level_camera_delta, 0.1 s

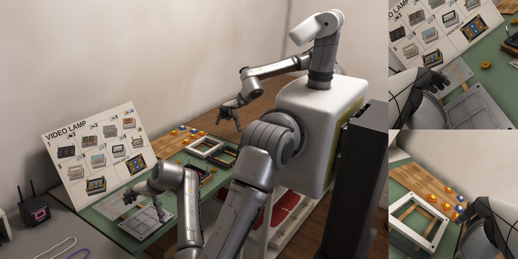R 160 707 1447, 0 100 0, -78 0 63, 73, tips 9 -10 133, 16 110 135, 7 47 80, -11 43 71. L -153 777 931, -1 100 1, 78 1 -63, 104, tips 7 24 126, 25 -127 126, 6 -127 127, -11 -127 122. Base. Camera 830, 0 45 89, 100 -1 0

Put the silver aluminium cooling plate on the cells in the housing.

R500500500500500500499t500500500i499502499m500499501r500500500 L501506501501500501500t500500500i500501500m500500500r500500500 B500500500
